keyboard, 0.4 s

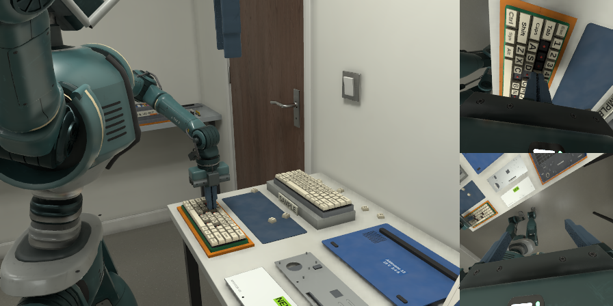R -6 48 601, 0 100 0, 10 0 -99, 110. L -88 554 1176, 0 100 0, 93 0 37, 3. Base. Camera 599, -2 32 95, 100 6 0

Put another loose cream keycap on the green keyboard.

L> d8 r4 s1 q1 z25
